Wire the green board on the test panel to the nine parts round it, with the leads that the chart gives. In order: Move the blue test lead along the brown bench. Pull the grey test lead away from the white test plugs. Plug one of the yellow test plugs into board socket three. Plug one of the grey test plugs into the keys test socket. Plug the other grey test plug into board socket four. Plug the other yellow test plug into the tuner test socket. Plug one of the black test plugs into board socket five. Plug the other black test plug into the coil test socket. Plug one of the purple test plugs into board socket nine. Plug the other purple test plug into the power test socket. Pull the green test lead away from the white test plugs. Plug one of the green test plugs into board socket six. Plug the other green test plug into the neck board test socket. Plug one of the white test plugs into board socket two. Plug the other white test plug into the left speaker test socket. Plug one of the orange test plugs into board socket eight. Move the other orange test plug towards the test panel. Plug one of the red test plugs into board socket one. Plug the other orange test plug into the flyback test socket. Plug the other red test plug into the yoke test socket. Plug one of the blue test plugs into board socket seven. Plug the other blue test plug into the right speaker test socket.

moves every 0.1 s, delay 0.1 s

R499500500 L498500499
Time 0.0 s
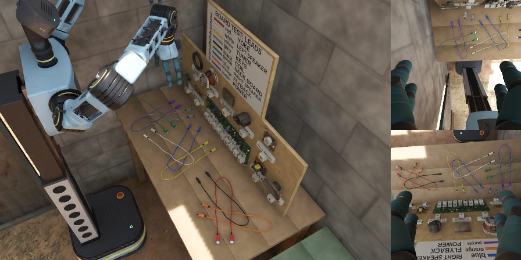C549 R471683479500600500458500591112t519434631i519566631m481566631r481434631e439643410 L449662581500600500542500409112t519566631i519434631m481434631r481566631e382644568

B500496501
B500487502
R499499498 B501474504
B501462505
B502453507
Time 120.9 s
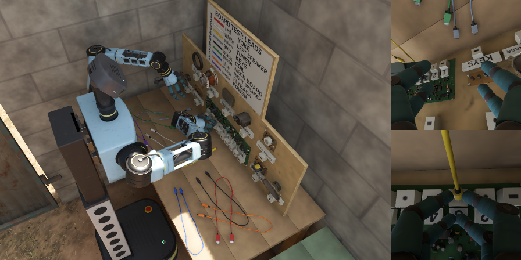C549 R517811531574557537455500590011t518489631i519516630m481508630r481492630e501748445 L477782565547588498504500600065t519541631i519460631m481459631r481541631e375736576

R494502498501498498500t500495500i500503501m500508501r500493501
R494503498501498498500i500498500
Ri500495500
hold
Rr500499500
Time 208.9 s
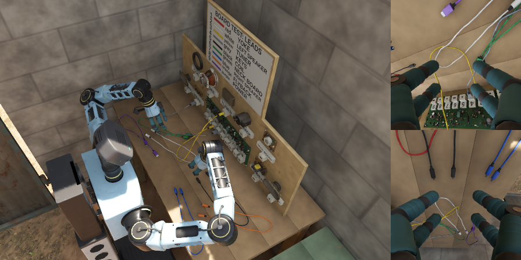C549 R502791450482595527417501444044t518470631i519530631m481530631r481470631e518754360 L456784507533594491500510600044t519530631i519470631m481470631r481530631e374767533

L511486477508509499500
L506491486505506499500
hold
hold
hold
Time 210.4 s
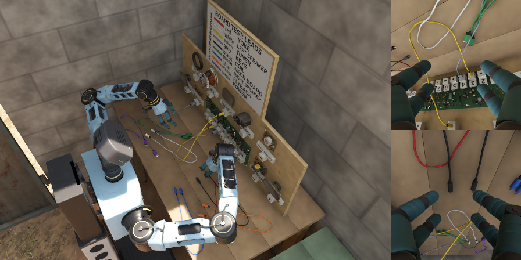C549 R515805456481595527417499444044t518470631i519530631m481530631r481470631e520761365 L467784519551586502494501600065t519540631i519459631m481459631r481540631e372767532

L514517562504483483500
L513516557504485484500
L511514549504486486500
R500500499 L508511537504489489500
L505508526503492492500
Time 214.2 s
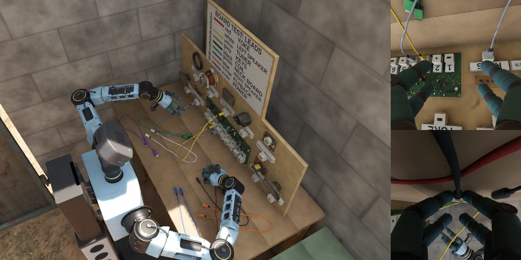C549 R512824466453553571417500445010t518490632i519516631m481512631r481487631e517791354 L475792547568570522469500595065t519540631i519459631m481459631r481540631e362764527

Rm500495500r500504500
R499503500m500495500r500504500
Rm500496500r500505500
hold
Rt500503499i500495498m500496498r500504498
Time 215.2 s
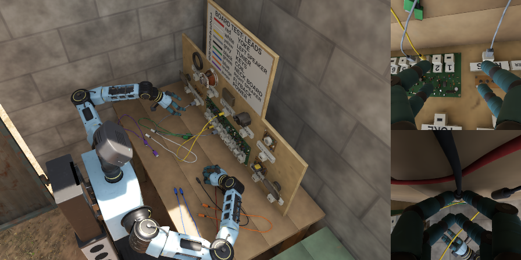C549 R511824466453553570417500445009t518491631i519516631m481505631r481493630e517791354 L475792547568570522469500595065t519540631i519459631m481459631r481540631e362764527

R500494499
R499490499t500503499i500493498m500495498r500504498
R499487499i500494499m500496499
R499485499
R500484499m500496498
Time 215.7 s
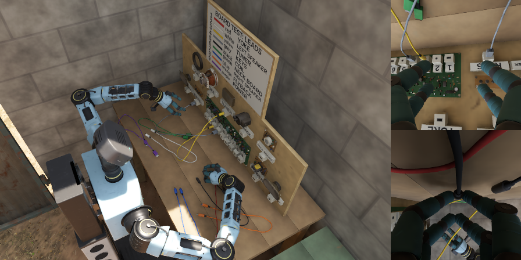C549 R511822466453553571417500445009t518491631i519516631m481505631r481493631e517789354 L475792547568570522469500595065t519540631i519459631m481459631r481540631e362763527

R500486499
R500489499
hold
hold
hold
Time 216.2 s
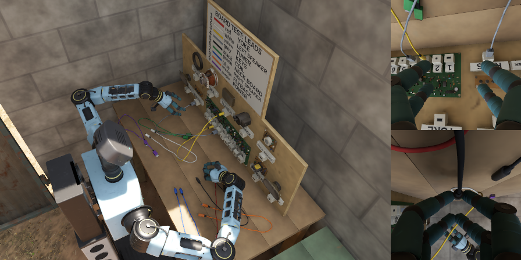C549 R512817466453553571417500445009t518491631i519516631m481505631r481493630e517787353 L475792547568570522469500595065t519540631i519459631m481459631r481540631e362763527

R499499499
hold
hold
hold
hold
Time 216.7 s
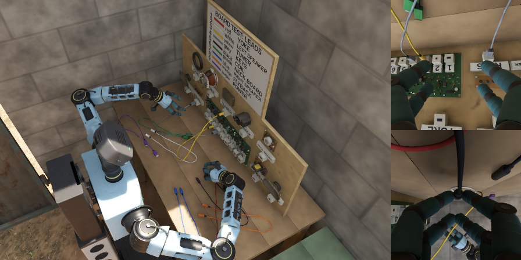C549 R512817466453553571417500445009t518491631i519516631m481505631r481493630e517787353 L475792547568570522469500595065t519540631i519459631m481459631r481540631e362763527

R497497498500501500500i500493497m500494497r500505498
R493494497500502500500t500505498i500491497m500492497r500507497
R483489495500506500500r500508497
R473485494500509500500t500506498i500490497
R464482493499514500500e500478479
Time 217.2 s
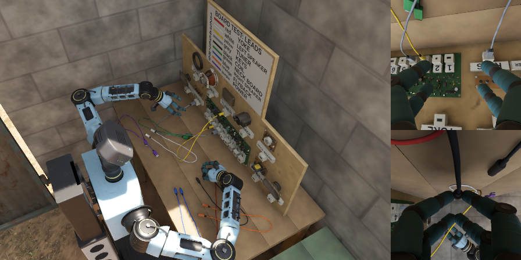C549 R509815466456553572415500448008t518491631i519515631m481505631r481493630e517786352 L475792547568570522469501595065t519540631i519459631m481459631r481540631e362763527

R459481495499518500500m500492496e500473481
R462481499499521500500e502468488 Le500502501
R468482504500523500500t500507497i500489496m500490495r500510496
R476483510500524500500t500508496i500487494m500488494r500512494
R482483514500524500500t500510495i500485493m500487493r500514493
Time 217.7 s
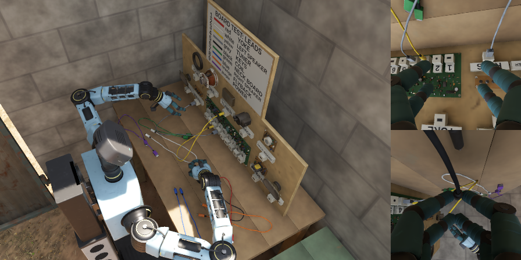C549 R496809466477555580404501472008t518491631i519515631m481505631r481493631e518777346 L475792547568570522469501595065t519540631i519459631m481459631r481540631e362763527

R486484517500525501500t500511495i500483493m500485492r500515492
R489484518500526501500t500507497i500489496m500491495r500509496
R491485519500527501500t500505498i500491497m500493496r500507497
R493487519500527500500t500506497i500489496m500491495r500509496
R495491518501527500500t500508497i500487495m500488495r500511495
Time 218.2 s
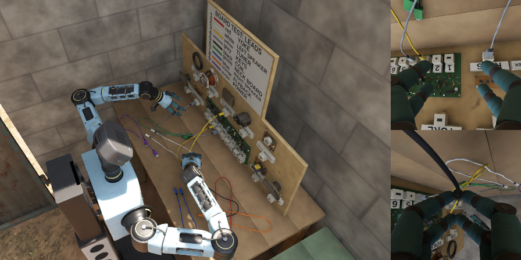C549 R492804473504557582400500504008t518491631i519515631m481505630r481493630e520774355 L475792547568570522469500595065t519540631i519459631m481459631r481540631e362764527

R497494517501527500500t500509496i500485494m500486493r500513494
R498498516501526500500t501511495i500483493m500485492r500515492
R499500516501526500500t501512494i500481491m500483490r500517491
R500502517500526500500m500482490
R502504517500527500500i500480491
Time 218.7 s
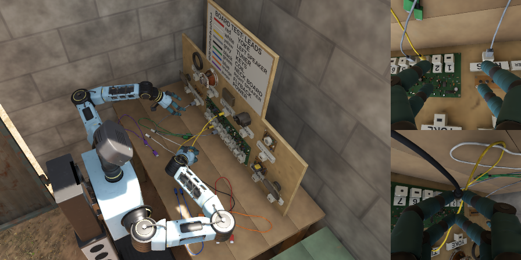C549 R491802480531556577408500538007t519491630i519514631m481504630r481493630e519776374 L475792547568570522469500595065t519540631i519459631m481459631r481540631e362764527

R508505520500527500500i500481491
R516506524500526499500e481499548
R526508529500526499500
R534510533500525500500
R539512535500523500500
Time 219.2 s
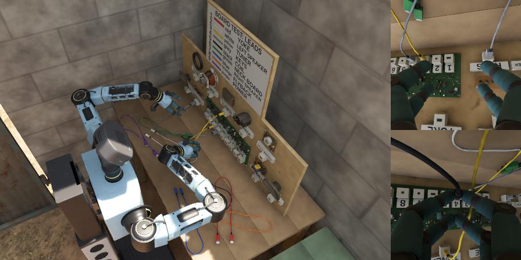C549 R497804489556556562426500567007t519491630i519514631m481504630r481493630e513777393 L475792547568570522469500595065t519540631i519459631m481459631r481540631e362764527

R540514535499520500500
R538515534499517500500
R535516531500515500500
R530515527500512500500
R525514523500510500500
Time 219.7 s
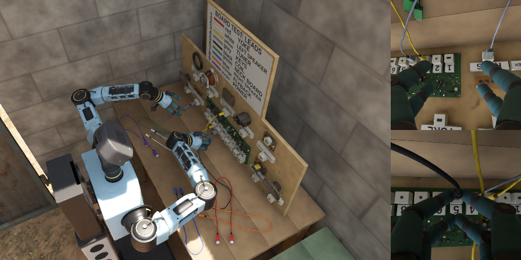C549 R512809503570556545446500584007t519491630i519514631m481504630r481493630e505778406 L475792547568570522469500595065t519540631i519459631m481459631r481540631e362764527

R519511517500507500500
R513508512500505500500
R508505506
hold
Rt500508496i500486494m500488494r500512494
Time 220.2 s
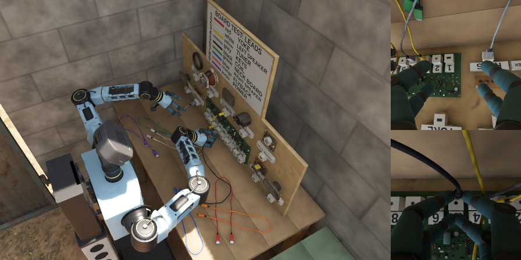C549 R519813509573556539453500588007t519492630i519514631m481504630r481493630e498780413 L475792547568570522469500595065t519540631i519459631m481459631r481540631e362764527

Rt500505498i500491497m500493497r500507497
hold
hold
R503498500500499499500
R507496501501499498500
R510495502501498497500
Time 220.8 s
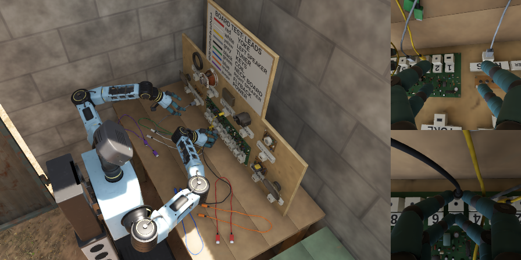C549 R519813509573556539453500588008t519491631i519515631m481505631r481493631e498780413 L475792547568570522469500595065t519540631i519459631m481459631r481540631e362764527

R510494502502498497500
R510495502
R508496502
R506497501
hold
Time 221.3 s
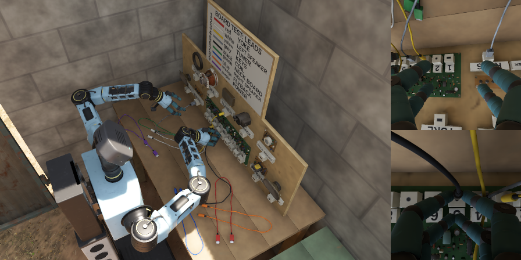C549 R523811511574553541451500587008t519491631i519515631m481505631r481493631e499779413 L475792547568570522469500595065t519540631i519459631m481459631r481540631e362764527

hold
hold
R501498500
R502498501
R503498502
R503499501
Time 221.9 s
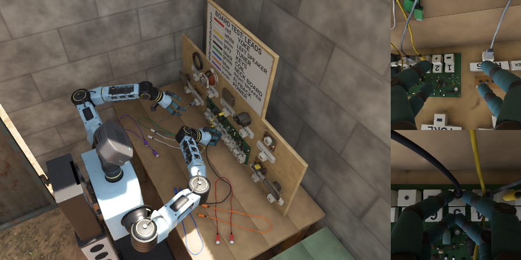C549 R524811511574553542451500587008t519491631i519515631m481505631r481493631e498779413 L475792547568570522469500595065t519540631i519459631m481459631r481540631e362764527

R503499501
R503499500
R502499500
R502499500
hold
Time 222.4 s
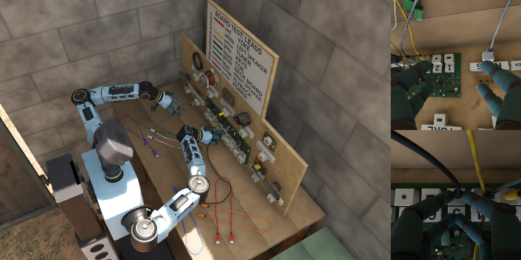C549 R525811512574553542451500587008t519491631i519515631m481505631r481493631e498779414 L475792547568570522469500595065t519540631i519459631m481459631r481540631e362764527

R502500500
R502500500
R503500500t499507497i500489495m500490495r500510495
Rt499508497i500487495m500488494r500512495
R503499500t500510496i500485494m500487493r500514493
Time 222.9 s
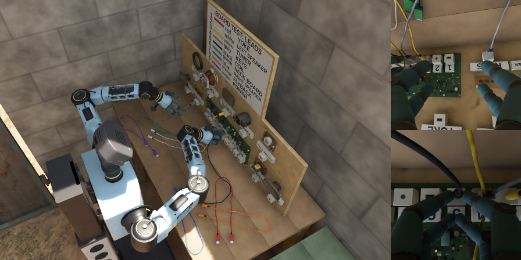C549 R526811512574553542451500587008t519491631i519515631m481505631r481493631e497779414 L475792547568570522469500595065t519540631i519459631m481459631r481540631e362764527

R503500501t500511496i500483493m500485492r500515493
R504500501t500512495i500481492m500483491r500517491
Ri500481491m500482490
R503500500
hold
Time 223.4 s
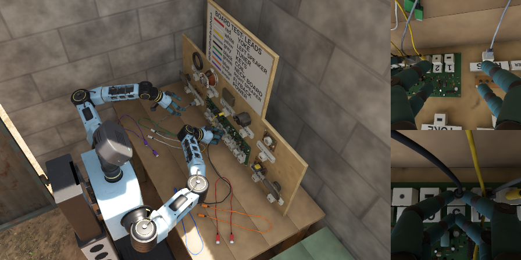C549 R526811513574553542451500587007t519491630i519514631m481504630r481494630e497779414 L475792547568570522469500595065t519540631i519459631m481459631r481540631e362764527

hold
R500500499t500510496i500483493m500485492r500515492e500496499
R498500498t500503498i500491496m500496496r500505496
Rt500494500i500500499m500509500r500493500
R498500498t500492501i500503501m500513501r500489501
R497500498t499492501i500504501
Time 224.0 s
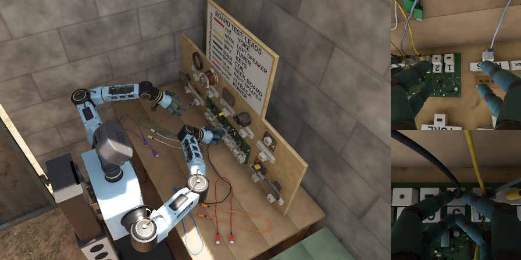C549 R526811513574553542451500587009t519489630i519514630m481506630r481492630e497778414 L475792547568570522469501595065t519540631i519459631m481459631r481540631e362764527

R496501498500501500500
R496502498499501501500t500498500i500502500
R496502498499502501500
Rt500501500
R498501498500501501500
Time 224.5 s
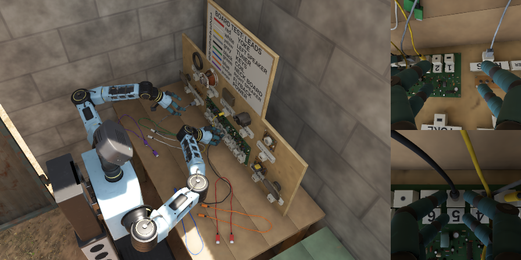C549 R525812513574553541452500588020t518482631i519518631m481517631r481483631e497778414 L475792547568570522469500595065t519540631i519459631m481459631r481540631e362764527

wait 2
R499499499
Rm500501499
Rt500506500i500495500m500495500r500505500
R501499498500499500500
R502498498500497500500t500506500r500505500
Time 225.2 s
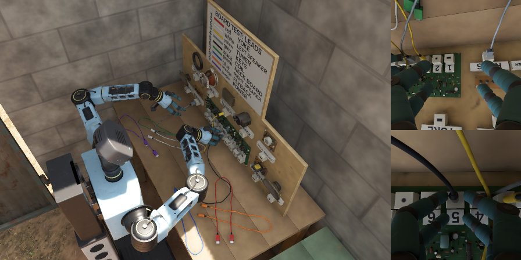C549 R525812512574554540453500588019t518483631i519518631m481517631r481483631e496778415 L475792547568570522469501595065t519540631i519459631m481459631r481540631e362764527

R502498498500496500500t500499500i500495500m500495500r500505500
R501499499500495500500i500499500m500495500r500505500
Rm500494500r500505500
Ri500501500m500495500r500505500
R500499498m500495500r500505500
